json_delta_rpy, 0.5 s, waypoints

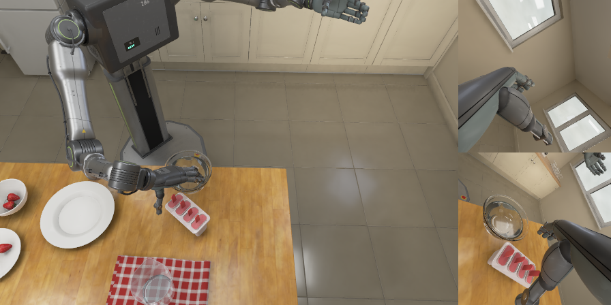R 725 -304 183, 31 2 -95, -8 100 0, 114, tips 18 -27 139, 25 138 140, 5 139 140, -15 139 136, -33 136 113. L 734 456 523, 73 -67 17, -67 -74 -7, 114, tips 18 13 147, 25 -124 148, 5 -124 149, -15 -125 145, -33 -123 122. Camera 1194 -516 1138, -41 39 -82, 69 73 0

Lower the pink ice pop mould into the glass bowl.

{"right": {"position": {"x": 6.6, "y": -1.2, "z": -24.1}, "thumb": {"thumb_x": -0.2, "thumb_y": 11.9, "thumb_z": 7.9}, "index": {"index_x": 0.0, "index_y": -14.5, "index_z": 9.3}, "middle": {"middle_x": 0.0, "middle_y": -13.7, "middle_z": 9.4}, "ring": {"ring_x": 0.1, "ring_y": -14.6, "ring_z": 8.8}, "little": {"little_x": 0.3, "little_y": -13.9, "little_z": 9.7}}, "left": {"position": {"x": 0.1, "y": 0.0, "z": 0.0}}}
